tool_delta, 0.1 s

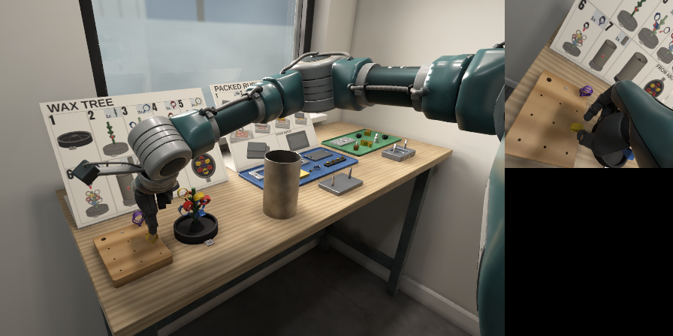R -196 345 492, 0 100 1, -49 -1 87, 6, tips 15 32 124, 15 62 125, 7 44 74, -10 40 66, -21 39 60. Camera 414, 1 41 91, 100 -2 0

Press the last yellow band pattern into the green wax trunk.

R501501506500501499499t500500500i501500500m500500500r500500500l500500500
